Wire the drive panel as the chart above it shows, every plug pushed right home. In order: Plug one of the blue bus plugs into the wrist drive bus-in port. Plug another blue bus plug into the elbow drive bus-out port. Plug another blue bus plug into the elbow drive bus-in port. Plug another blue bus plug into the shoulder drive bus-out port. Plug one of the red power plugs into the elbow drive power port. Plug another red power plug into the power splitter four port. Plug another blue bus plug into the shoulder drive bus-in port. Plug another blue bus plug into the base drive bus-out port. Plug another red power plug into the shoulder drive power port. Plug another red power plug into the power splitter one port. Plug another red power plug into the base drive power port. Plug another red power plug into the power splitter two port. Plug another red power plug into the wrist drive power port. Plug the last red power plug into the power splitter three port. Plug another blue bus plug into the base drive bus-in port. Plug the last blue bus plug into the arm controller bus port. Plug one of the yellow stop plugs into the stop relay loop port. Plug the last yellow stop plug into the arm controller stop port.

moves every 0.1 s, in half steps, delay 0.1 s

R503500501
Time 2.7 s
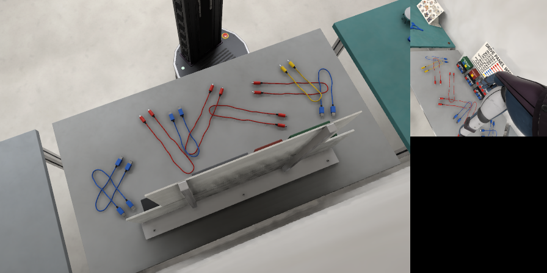C572 R482660424500600500565500424080t513490603i518589604m503590605r489590602l476588586e435651487

Rm500499500
Ri498500500m500484499r500491501l500498501
Ri496500500m500463488r500464495l502480506
Ri496500500m501452468r502446473l505455497
Ri497500500m502463463r502455456l506448474
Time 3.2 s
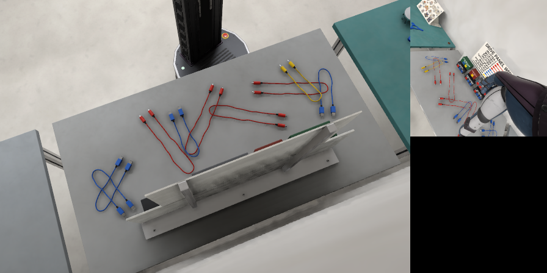C572 R482660424500600500564500424074t513490603i515589604m503564600r489568602l477577590e435652487

Rm502483472l504465460
hold
Rm500498494l500499486
R504500500t500501500i500499500m500499496r500501495l500501495
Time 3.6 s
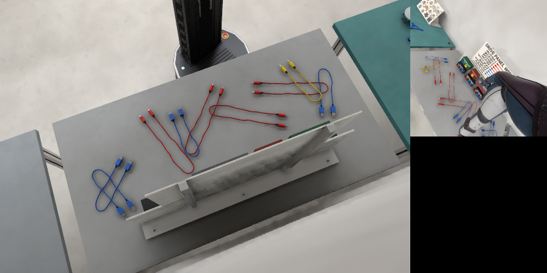C572 R482660424500600500564500424060t513489603i513589604m505537566r491533559l482532552e435652487

R512516496502498499500t500511501i500489501e491512487
R524544490504496495500t500512501i500487501e478528471
R537576484507494492500t500515501i500485501r500500499e471538461
R546600476509494491500t500513500i500488500
